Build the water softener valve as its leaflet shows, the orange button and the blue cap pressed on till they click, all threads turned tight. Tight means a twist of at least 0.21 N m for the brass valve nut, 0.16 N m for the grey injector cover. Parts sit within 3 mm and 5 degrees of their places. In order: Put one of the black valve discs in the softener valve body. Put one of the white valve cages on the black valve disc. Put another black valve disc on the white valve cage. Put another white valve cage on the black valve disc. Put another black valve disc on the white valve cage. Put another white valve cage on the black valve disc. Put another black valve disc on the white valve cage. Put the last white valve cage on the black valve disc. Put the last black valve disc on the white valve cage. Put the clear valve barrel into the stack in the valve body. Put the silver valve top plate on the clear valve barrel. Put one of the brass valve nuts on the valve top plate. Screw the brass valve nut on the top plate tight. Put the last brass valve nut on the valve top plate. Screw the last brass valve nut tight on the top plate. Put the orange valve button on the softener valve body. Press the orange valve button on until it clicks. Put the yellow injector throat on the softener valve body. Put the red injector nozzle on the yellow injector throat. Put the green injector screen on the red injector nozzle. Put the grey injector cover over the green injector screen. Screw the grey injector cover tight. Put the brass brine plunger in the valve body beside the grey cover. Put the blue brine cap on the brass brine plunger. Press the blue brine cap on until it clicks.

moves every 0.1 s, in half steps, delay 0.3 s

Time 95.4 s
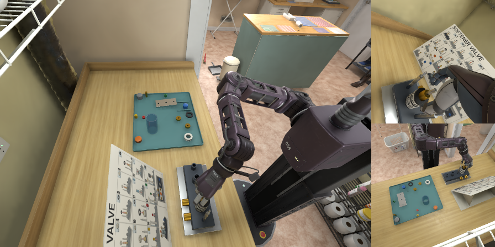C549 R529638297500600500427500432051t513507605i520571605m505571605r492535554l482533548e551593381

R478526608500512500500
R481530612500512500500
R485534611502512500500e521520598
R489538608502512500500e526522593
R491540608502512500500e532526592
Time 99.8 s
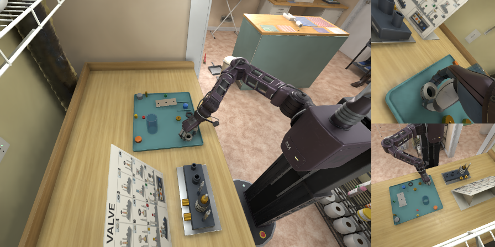C549 R518675380500600500410500457036t513515605i520564605m505564605r492533553l482533548e576615444

R502496498r500500498l500500498
R503476493t501513498r500500498
R505454485500498500500r500500498l500500498
R507438464500496500500
R513434440500496500500
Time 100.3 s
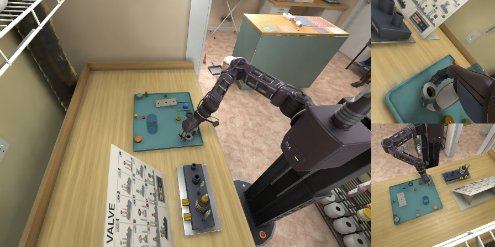C549 R518675380500600500410500457035t512515605i520563606m506563605r492533551l482534545e576614444

R515434422500494500500r500501499l500501499
R515436411500494500500e459464455
R517440409500494500500e457458445
R518442407500494500500
R518444407500494500500t502513498r499501499
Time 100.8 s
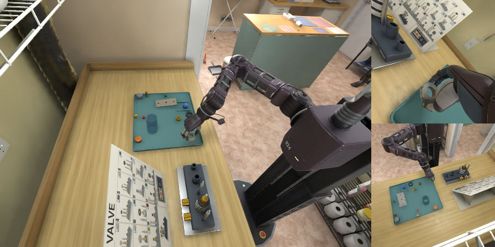C549 R521659367500600500412500453035t513515605i520563606m506563605r492534549l482535543e569607437

R516446405500494500500
R516446403500494500500
R518448403500494500500e470462420
R517450401498494500500e478458417
R515454401498492500500
